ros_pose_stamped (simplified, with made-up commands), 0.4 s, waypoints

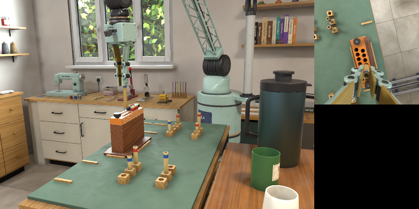R 814 199 314, 0 0 -100, 24 -97 0, 14. Base. Camera 1356 1271 453, -54 -81 -20, -83 56 -3
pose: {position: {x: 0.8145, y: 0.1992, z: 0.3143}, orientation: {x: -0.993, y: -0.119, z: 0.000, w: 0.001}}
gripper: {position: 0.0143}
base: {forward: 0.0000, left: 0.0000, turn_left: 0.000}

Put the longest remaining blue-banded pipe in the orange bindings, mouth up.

pose: {position: {x: 0.8145, y: 0.1991, z: 0.2532}, orientation: {x: -0.993, y: -0.117, z: 0.003, w: -0.001}}
gripper: {position: 0.0076}
base: {forward: -0.0001, left: 0.0001, turn_left: 0.000}
